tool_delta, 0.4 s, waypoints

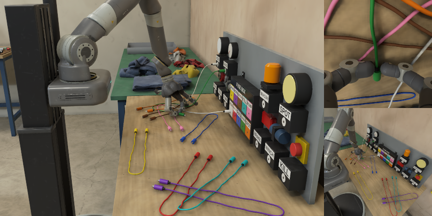R 79 568 1578, 30 94 -15, 60 -6 80, 8, tips 0 -18 158, 30 125 157, 0 14 160, -30 125 157. Base. Camera 573, 0 32 95, 100 1 0

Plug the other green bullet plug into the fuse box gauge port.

R499500502500500500492t500504499i500497503m500492498r500497503 B500500500
